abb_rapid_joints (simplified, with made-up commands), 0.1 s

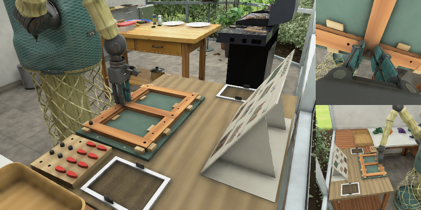R joints 140 13 4 127 -47 -18 41, 570 -251 49, -1 0 -100, -3 -100 0, 28. Torso joints 679. Base. Camera 1161 -937 493, -46 75 -48, 87 49 -5
MoveAbsJ [139.8,13.5,4.1,127.5,-46.5,-18.0,41.1], v10, fine, tool0;
g_MoveTo 28.3;
Set_torso [679.4];
Set_base [0.0,0.0,0.0];

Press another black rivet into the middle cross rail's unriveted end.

MoveAbsJ [139.6,13.4,4.2,127.4,-46.5,-17.9,41.1], v10, fine, tool0;
g_MoveTo 28.5;
Set_base [-0.1,0.0,0.0];
